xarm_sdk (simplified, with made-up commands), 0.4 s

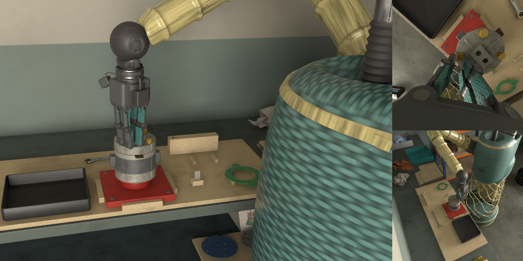R 605 36 183, 1 1 -100, 0 -100 -1, 20. Base. Camera -247 658 642, 66 -65 -38, -69 -72 3
arm.set_servo_cartesian([604.6, 36.3, 183.1, -179.3, -0.3, -0.1])
arm.set_gripper_position(149)
base.move(0.0, 0.0, 0.0)

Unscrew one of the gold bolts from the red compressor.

arm.set_servo_cartesian([611.0, 54.1, 183.6, -179.7, 0.4, -47.6])
arm.set_gripper_position(214)
base.move(0.1, 0.0, 0.0)
